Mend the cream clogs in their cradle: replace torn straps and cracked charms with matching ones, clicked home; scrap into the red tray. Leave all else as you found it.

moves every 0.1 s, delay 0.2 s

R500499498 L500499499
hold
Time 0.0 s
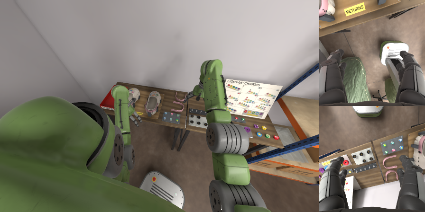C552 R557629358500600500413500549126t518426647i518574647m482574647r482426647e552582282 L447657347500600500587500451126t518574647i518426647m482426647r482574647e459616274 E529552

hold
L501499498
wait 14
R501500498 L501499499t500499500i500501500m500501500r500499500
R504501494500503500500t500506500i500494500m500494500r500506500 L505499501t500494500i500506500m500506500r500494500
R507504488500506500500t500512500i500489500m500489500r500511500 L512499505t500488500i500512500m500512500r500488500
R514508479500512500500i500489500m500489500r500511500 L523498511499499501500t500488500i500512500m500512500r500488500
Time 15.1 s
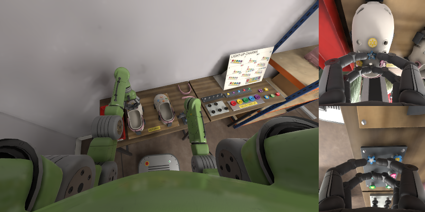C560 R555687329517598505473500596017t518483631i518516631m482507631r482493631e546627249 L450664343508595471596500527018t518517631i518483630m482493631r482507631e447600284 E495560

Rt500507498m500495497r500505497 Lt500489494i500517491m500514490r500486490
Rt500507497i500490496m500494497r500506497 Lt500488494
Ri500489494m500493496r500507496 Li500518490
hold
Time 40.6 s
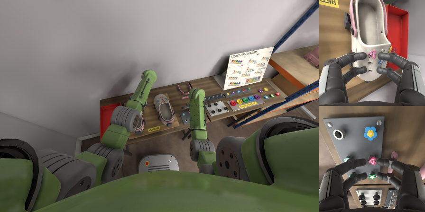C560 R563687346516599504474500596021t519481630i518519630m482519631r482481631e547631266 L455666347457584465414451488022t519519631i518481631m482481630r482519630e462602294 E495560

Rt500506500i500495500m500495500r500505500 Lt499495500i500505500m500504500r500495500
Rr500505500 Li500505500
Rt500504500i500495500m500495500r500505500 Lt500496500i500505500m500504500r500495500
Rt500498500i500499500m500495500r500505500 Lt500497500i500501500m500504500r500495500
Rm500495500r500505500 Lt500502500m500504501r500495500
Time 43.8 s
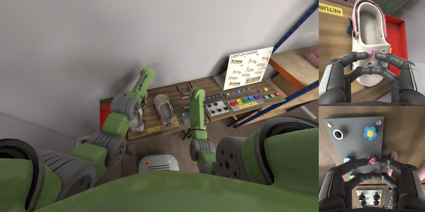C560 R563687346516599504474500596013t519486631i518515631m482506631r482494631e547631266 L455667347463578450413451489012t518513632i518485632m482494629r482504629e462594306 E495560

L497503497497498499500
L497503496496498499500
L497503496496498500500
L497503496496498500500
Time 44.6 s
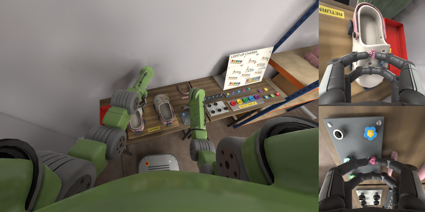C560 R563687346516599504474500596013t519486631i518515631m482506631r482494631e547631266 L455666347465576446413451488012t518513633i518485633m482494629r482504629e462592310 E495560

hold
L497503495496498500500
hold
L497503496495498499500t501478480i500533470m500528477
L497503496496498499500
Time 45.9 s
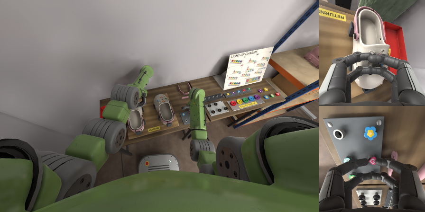C560 R563687346516599504474500596013t519486631i518515631m482506631r482494631e547631266 L455666347467573441413451488000t518500619i518493630m482494629r482504629e462590314 E495560

Lt500506510r500500501
L499500498500500500500t500499504
L499500497499500500500t500498500i500503498m500500501
Lt500498499i500507496m500504498r500495497
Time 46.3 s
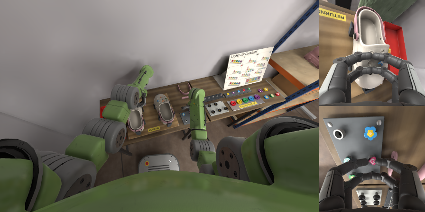C560 R563687346516599504474500596013t519486631i518515631m482506631r482494631e547631266 L455666347467574441413451488000t518507630i518494632m482495630r482507631e462589314 E495560

L498500496t500499499i500506496m500503498r500495497
Li500505497r500496498
hold
R499499499i501482489 L499499498m500502499
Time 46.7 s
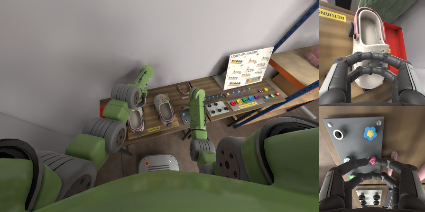C560 R563687346516599504474500596013t519486631i518515631m482506631r482494631e547631266 L455666347467573440413451489000t518507630i518495632m482494630r482506630e462589314 E495560

Lt500499499
Li500504497
Lr500497498
Lt500499500
Lt500499500i500503498m500502499
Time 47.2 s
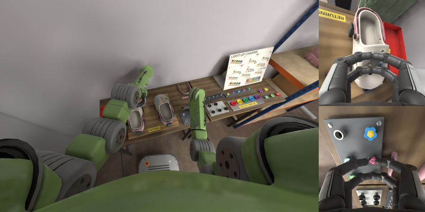C560 R563687345516599504474500596013t519486631i518515631m482506631r482494631e547631266 L455666347467573440413451489000t518507630i518495631m482494630r482506630e462589314 E495560

Lt500503500i500498498m500497499r500502499
Lt500509501i500490499m500490500r500510500
Lt500512501i500486500m500486501r500514501
Lr500512501
Lm500492501
Li500497500r500502500
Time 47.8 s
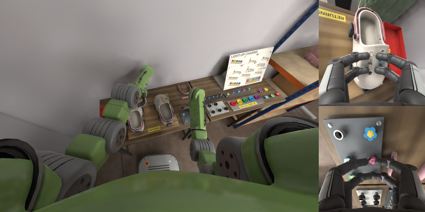C560 R563687345516599504474500596013t519486631i518515631m482506631r482494631e547631266 L455666347467573440413451489016t518517631i518485631m482485630r482516631e462589314 E495560

hold
Ri501483489 L500499498501501500500
Ri501483489e500501502 L501498499504502500500t500499500m500499501e500508490
Ri501482489 L501496499508504501500m500501501r500499500
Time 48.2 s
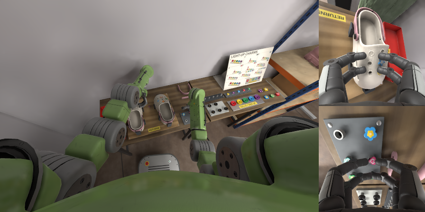C560 R563687345516599504474500596013t519486631i518515631m482506631r482494631e547631266 L455666347467573440413451489023t518520631i518481631m482480630r482520631e462589314 E495560

Ri501483489e500501502 L503493499513507501500m500502500e501521467
Ri501483490e500502502 L504491499515509502500e502524462
L504491499513507502500
L502494499509505502500
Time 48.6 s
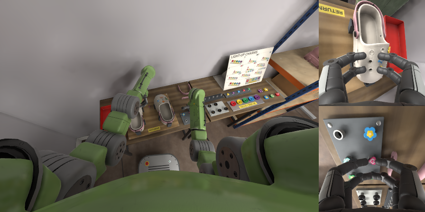C560 R563688345516599504474500596013t519486631i518515631m482506631r482494631e547632265 L457665347462580454413452489023t518519631i518481631m482480631r482519631e463594305 E495560

Ri501483489 L500497500505503501500
Ri501483489
Ri501483490
Ri501483490
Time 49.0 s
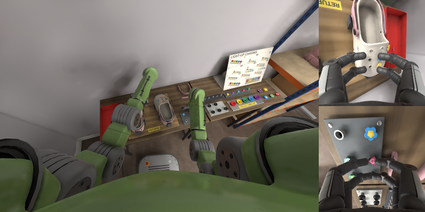C560 R563688346516599504474500596013t519486631i518515631m482506631r482494631e547632266 L457663348458584466413452489023t518519631i518481631m482481631r482519631e463601296 E495560

Ri501483490
Ri501483490 L500499498
Ri501483490
Ri501483490
Ri501483490
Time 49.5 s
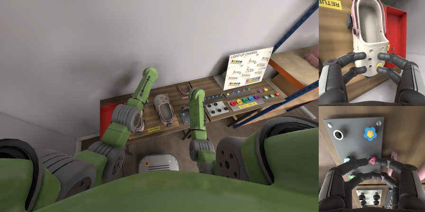C560 R563688346516599504474500596013t519486631i518515631m482506631r482494631e547632266 L457663348458584466413451489023t518519631i518481631m482481631r482519631e463601296 E495560

Ri501483490
Ri501483490
Ri501483490
Ri501483490 L500499499501499500500t500501500m500499500r500501500
Ri501483490 L501498499503497500500
Ri501483490 L502496500505493500500
Ri502483490 L504493501510486501500
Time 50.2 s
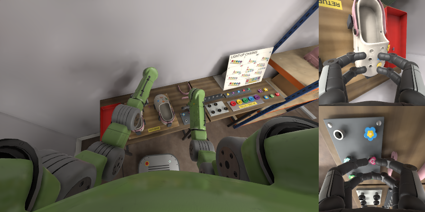C560 R563688346516599504474500596013t519486631i518515631m482506631r482494631e547632266 L457663348458584466413451487023t518519631i518481631m482481631r482519631e463601296 E495560

Ri502483490 L506491502515478501500
Ri502483490 L508490503519472501500
Ri502483490 L509490503520467501500
Ri502483490 L509492504520464501500
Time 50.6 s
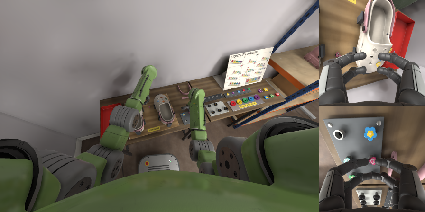C560 R563688346516599504474500596013t519486631i518515631m482506631r482494631e547632266 L460660350466590473423456454024t518520631i518481631m482480631r482520631e462599292 E495560

Ri502483490 L509495504518463500500
Ri502483490 L509498505517462500500e497501494
Ri502483490 L509500505515461500500
Ri502483490 L509502505514461499500
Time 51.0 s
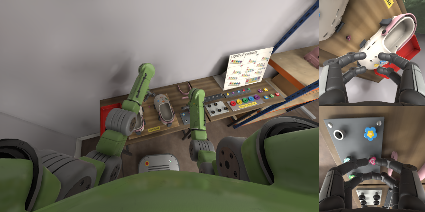C560 R563688346516599504474500596013t519486631i518515631m482506631r482494631e547632266 L465657352477596483461474412024t518520631i518481631m482480631r482520631e460597288 E495560

Ri502483490 L509502505513461499500
Ri502483490 L509507504511462499500
Ri502483490 L509512504510465498500
Ri502483490 L507522503508470498500
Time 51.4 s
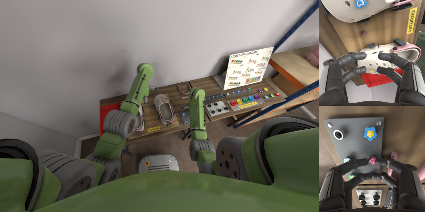C560 R563687346516599504474500596013t519486631i518515631m482506631r482494631e547632266 L469658355484598489508490401024t518520631i518481631m482480631r482520631e459596287 E495560

Ri502483490 L504529502505477499500
Ri502483490e500496501 L502535501503486500500
Ri502483490 L501537501502493500500e501518502
Ri502483490e500497501 L500533499e500518502
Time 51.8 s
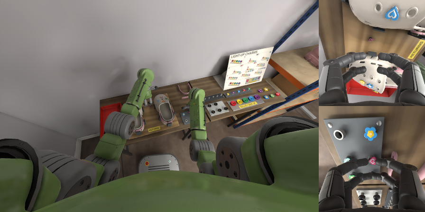C560 R563688346516599504474500596013t519486631i518515631m482506631r482494631e547632266 L472671357489599493548499412024t518520631i518481631m482480631r482520631e459600287 E495560

Ri502483490 L499526499
Ri502483490 L500516500
Ri502483490 L500512498
Ri502483490
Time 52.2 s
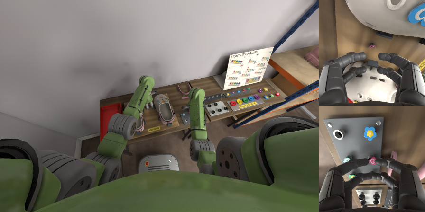C560 R563687346516599504474500596013t519486631i518515631m482506631r482494631e547631266 L472682357489599493549499413024t518520631i518481631m482480631r482520631e459606287 E495560

Ri502483490
Ri502483490 L499499499
Ri502483490
Ri502483490
Ri502483490
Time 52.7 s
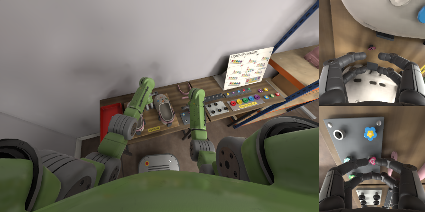C560 R563687346516599504474500596013t519486631i518515631m482506631r482494631e547631266 L472683357489599494549500413024t518520631i518481631m482480631r482520631e459606287 E495560

Ri502483490
Ri502483490
Ri502483490
Ri502483490
Ri502483490
Ri502483490
Ri502483490 L500500499
Ri502483490 L500502499
Ri502483490 L500505499
Ri502483490 L500509499
Ri502483490 L500512499
Ri502483490 L500511499
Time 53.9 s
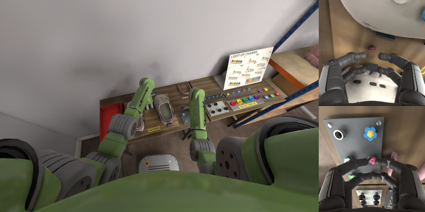C560 R563687346516599504474500596013t519486631i518515631m482506631r482494631e547631266 L472685357489599494549500413024t518520631i518481631m482480631r482520631e459607287 E495560

Ri502483490 L500509499501499500500
Ri502483490 L499506499
Ri502483490 L499503499
Ri502483490
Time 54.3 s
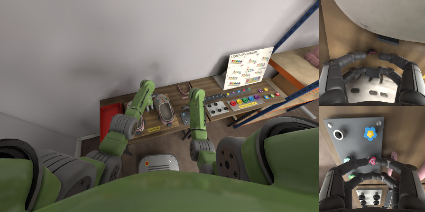C560 R563687346516599504474500596013t519486631i518515631m482506631r482494631e547631266 L472689357489599494550500413024t518520631i518481631m482480631r482520631e460608288 E495560

Ri502483490
Ri502483490 Lt500496500i500504500m500503500r500496500
Ri502483490 Lt500495500i500505500m500505500r500495500
Ri502483490 Lt500495500i500505500m500505500r500495500
Ri502483490 Lt500496500i500505500m500505500r500495500
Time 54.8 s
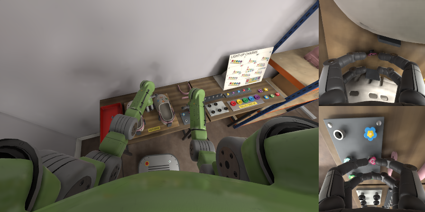C560 R563687346516599504474500596013t519486631i518515631m482506631r482494631e547631266 L472690357489599494550500413022t518519631i518481631m482480631r482520631e460609288 E495560

Ri502483490 Lt500502500i500501500m500505500r500495500
Ri502483490 Lm500505500r500495500
Ri502483490 Li500500499m500505500r500495500
Ri503483490 Lm500505500r500495500
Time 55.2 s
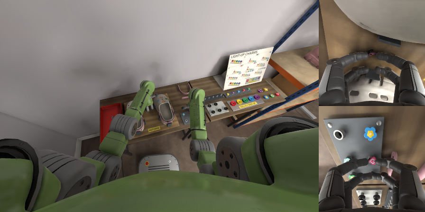C560 R563687346516599504474500596013t519486631i518515631m482506631r482494631e547631266 L472690357489599494550500413015t518515631i518485632m482486631r482513631e460609288 E495560

Ri503483490 Lm500505500r500495500
Ri503483490 Lm500505500r500495500
Ri503483490 Lt500496499i500504499m500502498r500497498
Ri503483490 Lt500493497i500508496m500506495r500494495
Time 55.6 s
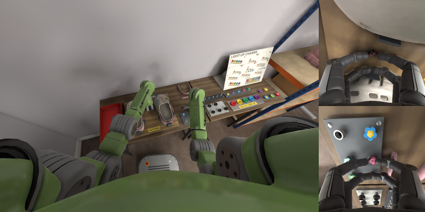C560 R563687346516599504474500596013t519486631i518515631m482506631r482494631e547631266 L472690357489599494550500413017t518518631i518485631m482492631r482508631e460609288 E495560

Ri503483490 Lt500493500i500505500m500503499r500498499
Ri503483490 Lt500498500i500501500m500502500r500498500
Ri503483490 Lt500498499i500503499m500506497r500494497
Ri503483490 Lt500495497i500508496m500511494r500488494
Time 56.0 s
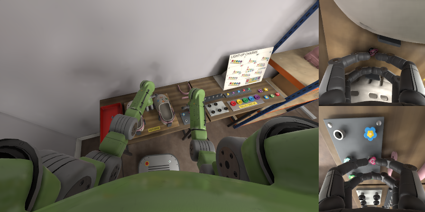C560 R563687346516599504474500596013t519486631i518515631m482506631r482494631e547631266 L472690357489599494550500413006t518512629i518490629m482494630r482506630e460609288 E495560

Ri503483490 L500499499t500495501i500504501m500503500r500498500
Ri503483490 L500496499i500502502
Ri503483490 L500492499t500497502i500501503m500502500
Ri503483490 L499485499t500500499i500501500m500503498r500496498
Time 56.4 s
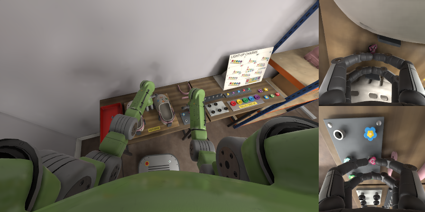C560 R563687346516599504474500596013t519486631i518515631m482506631r482494631e547631266 L472690357489599494550500413000t518508630i518494629m482494631r482506631e460608288 E495560

Ri503483490 L499478499t500497497i500505497m500508495r500492495
Ri503483490 L500470499t500494496i500509494m500512493r500489493
Ri503483490 L500467499t500493496i500510494m500513492r500488492
Ri503483490 L500473499
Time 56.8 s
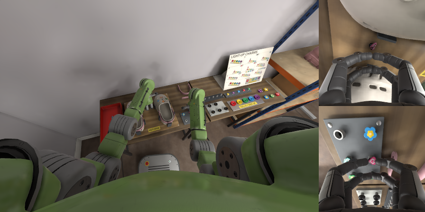C560 R563687346516599504474500596013t519486631i518515631m482506631r482494631e547631266 L472684357489599495550501413000t518507630i518494630m482494631r482506632e459607287 E495560

Ri503483490 L499481499
Ri503483490 L499491498t500499499i500503499m500506497r500494497
Ri503483490 Lt500500499i500501500m500504498r500496498
Ri503483490 L500499499i500501499
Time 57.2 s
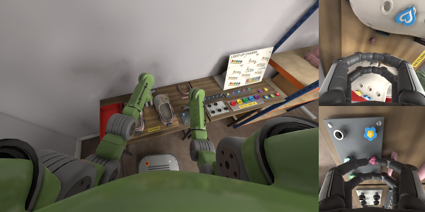C560 R563687346516599504474500596013t519486631i518515631m482506631r482494631e547631266 L472673357489599495550501413000t518506630i518495629m482494631r482506631e459602286 E495560

Ri503483490 Lt500499499i500501499r500496497
Ri503483490 Lm500504497r500496497
Ri503483490 Lm500503497r500497497
Ri503483490
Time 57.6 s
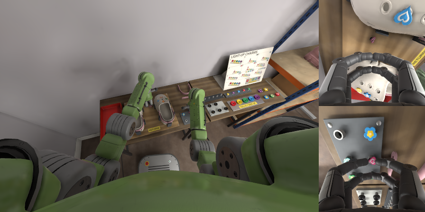C560 R563687346516599504474500596013t519486631i518515631m482506631r482494631e547631266 L472673357489599494550500413000t518507630i518494630m482494631r482506631e459602286 E495560

Ri503483490 Lm500503498
Ri503483490
Ri503483490
Ri503483490 Lr500497498
Ri503483490 Lm500503498
Ri503483490 L499500499500501500500m500502498r500498498
Ri503483490 L500502500500502499500t500503500i500497500m500497499r500503499
Ri503483490 L500504500500504498500t500509501i500490501m500489501r500511501
Ri503483490 L500506501501507498500t500513502i500486501m500484501r500516501
Ri503483490 L500509501501510497500t500510501i500488501r500513501
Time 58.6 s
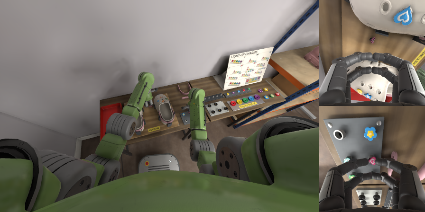C560 R563687346516599504474500596013t519486631i518515631m482506631r482494631e547631266 L472673357490599494548500412000t518509630i518493630m482493630r482508630e459602286 E495560

Ri503483490 L501510502501512497500m500492500
Ri503483490 L501511502501512496500m500498500r500502500
Ri503483490 L501511502502512496500
Ri503483490 L501511501502511497500
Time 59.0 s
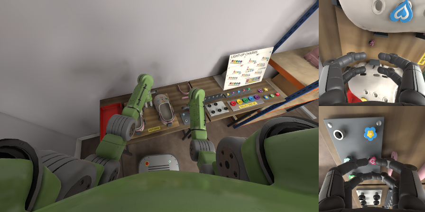C560 R563687346516599504474500596013t519486631i518515631m482506631r482494631e547631266 L473678359494600497533499406024t518520631i518480631m482478631r482522631e458605286 E495560

Ri503483490 L501512502501509498500m500501500r500499500
Ri503483490 L501514502501507498500
Ri503483490 L501517501501504498500
Ri503483490 L501518500m500501500r500499500
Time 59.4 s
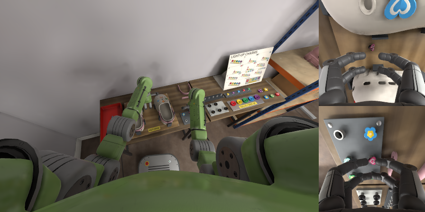C560 R563687346516599504474500596013t519486631i518515631m482506631r482494631e547631266 L473683360497600499521499402025t518521631i518480631m482479631r482521631e458607286 E495560

Ri503483490 L501515500
Ri503483490 L501511499
Ri503483490 L500508499
Ri503483490 L500505499
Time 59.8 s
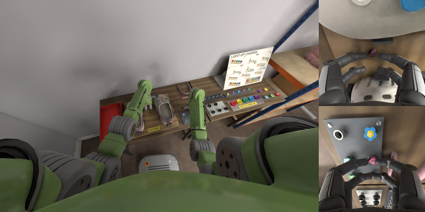C560 R563687346516599504474500596013t519486631i518515631m482506631r482494631e547631266 L474690360498600499518499402025t518521631i518480631m482480631r482520631e458610287 E495560

Ri503483490
Ri503483490 L500501499
Ri503483490 Lt500497500i500504500m500503500r500496500
Ri504483490 Lt500495500i500505500m500505500r500495500
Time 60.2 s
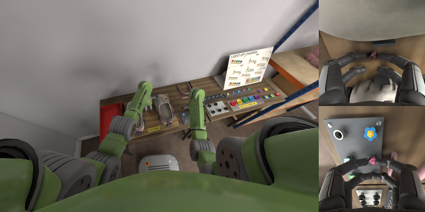C560 R563687346516599504474500596013t519486631i518515631m482506631r482494631e547631266 L474692360499600499518500402025t518521631i518480631m482480631r482520631e458611287 E495560

Ri504483490 Li500505500m500505500r500495500
Ri504483490 Lt500496500i500505500m500505500r500495500
Ri504483490 Lt500497500i500505500m500505500r500495500
Ri504483490 Lt500497500i500505500m500505500r500495500
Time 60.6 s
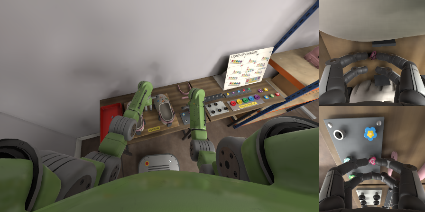C560 R563687346516599504474500596013t519486631i518515631m482506631r482494631e547631266 L474692360499600500518500402016t518516631i518484631m482484631r482516631e458611287 E495560

Ri504483490 Lt500502500i500501500m500505500r500495500
Ri504483490 Li500499500m500505500r500495500
Ri504483490 Lm500505500r500495500
Ri504483490 Lm500505500r500495500
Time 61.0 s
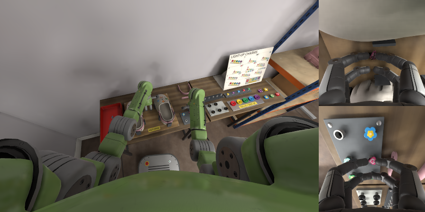C560 R563687346516599504474500596013t519486631i518515631m482506631r482494631e547631266 L474692360499600500518500402012t518515631i518487631m482490631r482510631e458611287 E495560

Ri504483490 Lt500497499i500503499m500502498r500498498
Ri504483490 Lt500495499i500506498m500504497r500495497
Ri504483490 Lt500493497i500510496m500507495r500492495
Ri504483490 Lt500496499i500506498m500504498r500495498
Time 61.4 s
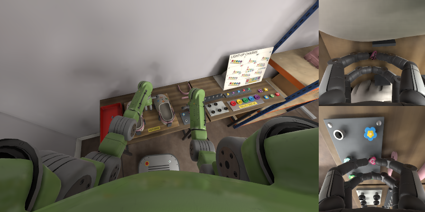C560 R563687346516599504474500596013t519486631i518515631m482506631r482494631e547631266 L474692360499600499518500402011t518515630i518488630m482493630r482506630e458611287 E495560

Ri504483490 L499499499r500496498
Ri504483490 L499498499
Ri504483490 L499497499t500496498
Ri504483490 L500494499i500504498r500497498
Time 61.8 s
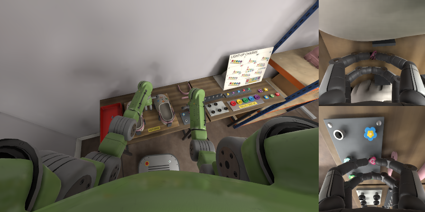C560 R563687346516599504474500596013t519486631i518515631m482506631r482494631e547631266 L474691360499600499518500402009t518514631i518489630m482493630r482506630e458611287 E495560

Ri504483490 L500490499t500497498i500503499m500503499r500498499
Ri504483490 L500485499
Ri504483490 L500480499
Ri504483490 L499476499
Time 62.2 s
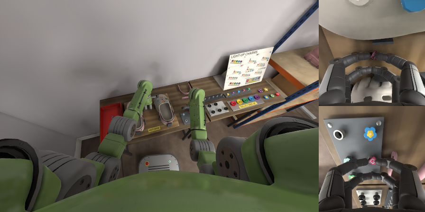C560 R563687346516599504474500596013t519486631i518515631m482506631r482494631e547631266 L474688360499600500518500402009t518514631i518489630m482493630r482506630e458610286 E495560

Ri504483490 L499474499e500494499
Ri504483490 L499479499e500496500
Ri504483490 L500486499m500503498r500497498
Ri504483490 L500493499
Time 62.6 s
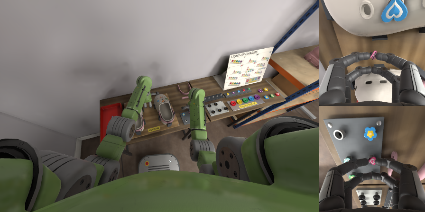C560 R563687346516599504474500596013t519486631i518515631m482506631r482494631e547631266 L474678360499600500518500402009t518514631i518489630m482493630r482506630e457607285 E495560

Ri504483490
Ri504483490
Ri504483490
Ri504483490
Ri504483490
Ri504483490
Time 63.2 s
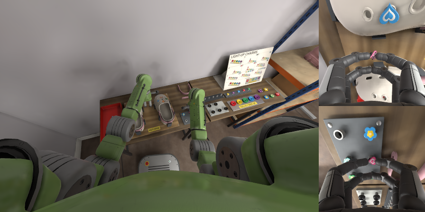C560 R563687346516599504474500596013t519486631i518515631m482506631r482494631e547631266 L474677360499600499518500402009t518514631i518489630m482493630r482506630e458607285 E495560

Ri504483490
Ri504483490
Ri504483490
Ri504483490
Ri504483490
Ri504483490 L499498499
Ri504483490 L499494499
Ri504483490 L499488499
R500499499i504483490 L499478499
R500497499i504483490 L497469498
R499492499i504483490 L492464497
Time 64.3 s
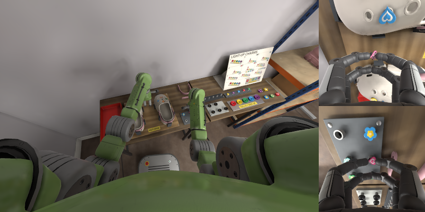C560 R563687346516599504474500596013t519486631i518515631m482506631r482494631e547631266 L474673360499600500518500402009t518514631i518489630m482493630r482506630e457606285 E495560

R497485500500498501500i504483490 L484466495499500501500t500496497m500504498
R492476504499495502500i504483490 L472474493499499502500i500504498r500496497
R486469509497491503500i504483490 L461483491t500495497i500505498m500505497r500495497
R478463514496486506500i504483490 L451491489499498502500i500506497m500506497r500494497
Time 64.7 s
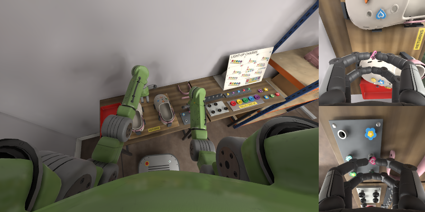C560 R562683346515599505472500596013t519486631i518515631m482506631r482494631e547630266 L469660359498600500518500402009t518514631i518489630m482494630r482506630e456600284 E495560

R471460516495483508500t499512492i504483490 L445496488499498503500m500505497r500495497
R464463514495480509500i504483490 L444499487499498504500m500506497r500494497
R458468511496479509500i504483490 L445501487499498504500t500494496i500507497m500506496r500494496
R452474506497479510500i504483490 L446506486499498503500t500495497i500506498m500506497r500494497e485510492
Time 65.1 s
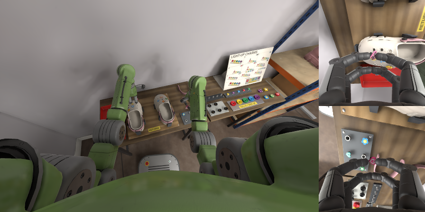C560 R552668352506600501452502588013t518486631i518515631m482506631r482494631e547624274 L449656355495600499521500402009t518514631i518489630m482494630r482506630e450600279 E495560

R448479501497479510500t501512493i504483490 L447511486499498503500t500494496i500507497m500506496r500494496e485514493
R446483498497479511500i504483490 L448517485499498503500t501495497i500506498m500506497r500494497
R445486497498479511500i504483490 L451522485500498503500t501494496i500507496r500494496
R444490496500479511500i504483490 L454526485500499504500t500495497i500506497r500494497
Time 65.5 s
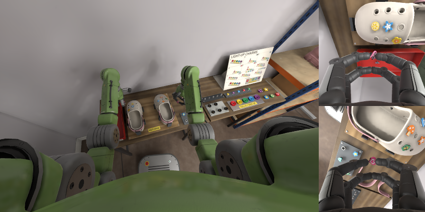C560 R532658354493600496428498569013t518486631i518515631m482506631r482494631e543616282 L426660349491600497524499403009t518514630i518489630m482494630r482506630e443603275 E495560

R444493495500479512500i504483490 L459528487500499503500t500494496r500494496
R444496494501480512500i504483490 L467531489500499502500i500507497m500507496r500493496
R443498494501480513500i504483490e486500508 L476533492500499502500
R443500494502480513500i504483490 L485533495
